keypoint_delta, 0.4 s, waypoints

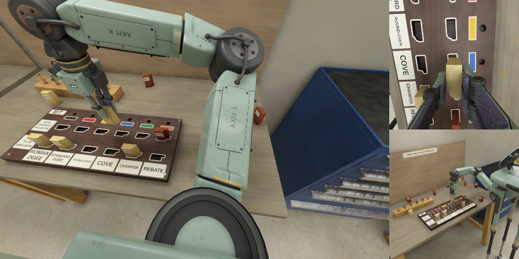R -281 319 332, -6 100 3, 18 -2 98, 18. Base. Head 9 52. Camera 470, 0 78 62, 100 0 0

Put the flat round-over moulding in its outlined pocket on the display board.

R426529438501499514493500479 B500500500
